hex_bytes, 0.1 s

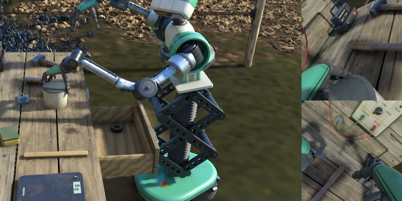R -252 684 1930, 0 100 0, -98 0 -21, 96, tips 15 -12 123, 21 106 124, 4 106 125, -13 107 122, -28 104 102. L -348 915 1735, -8 100 5, 83 9 -55, 96, tips 16 15 121, 21 -109 123, 4 -110 122, -13 -108 121, -28 -103 103. Camera 1859, 4 48 88, 100 -9 0

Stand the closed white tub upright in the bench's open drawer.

8008008008008008000008008008008008008008008008008008008008008008007FE7FE7E48008008000318008008007F4812803800800800800800800800800800
